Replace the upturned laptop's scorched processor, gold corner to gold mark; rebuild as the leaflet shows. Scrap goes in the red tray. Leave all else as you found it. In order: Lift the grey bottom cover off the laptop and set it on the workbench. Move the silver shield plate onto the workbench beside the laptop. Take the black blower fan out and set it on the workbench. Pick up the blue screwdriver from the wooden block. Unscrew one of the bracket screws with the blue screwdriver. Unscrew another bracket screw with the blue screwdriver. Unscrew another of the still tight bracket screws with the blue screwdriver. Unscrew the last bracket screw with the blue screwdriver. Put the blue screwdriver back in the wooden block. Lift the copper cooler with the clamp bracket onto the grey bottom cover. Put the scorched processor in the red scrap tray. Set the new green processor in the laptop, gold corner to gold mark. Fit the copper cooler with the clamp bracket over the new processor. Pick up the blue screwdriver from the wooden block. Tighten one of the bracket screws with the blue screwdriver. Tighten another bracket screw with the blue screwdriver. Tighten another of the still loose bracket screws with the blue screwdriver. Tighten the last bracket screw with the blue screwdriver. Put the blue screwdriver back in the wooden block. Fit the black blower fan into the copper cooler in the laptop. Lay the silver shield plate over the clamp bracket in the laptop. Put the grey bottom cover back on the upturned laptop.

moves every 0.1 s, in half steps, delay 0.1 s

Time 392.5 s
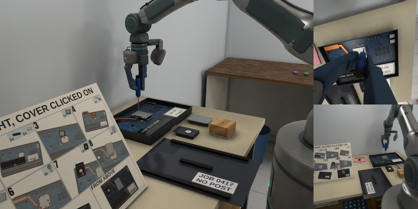C519 R482580531500600500586500551020e551482473

R501506498
R501508498500510500500
R501506494501548498500
R500504488500592500500
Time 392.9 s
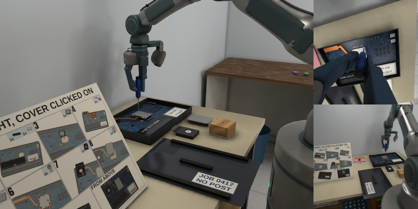C519 R482582531500600500589500546020e550482473

R497504486500618500500
R494504489498624500500
R492504490498624500500
R490504492500624500500
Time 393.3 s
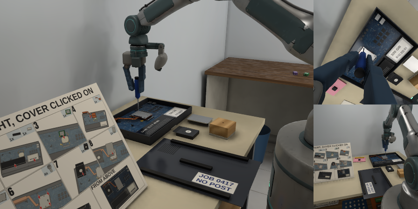C519 R481582529500600500595500468020e550482472

R489504494500622500500
R489504496500622500500
R490504499499624502500
R490504501501624503500
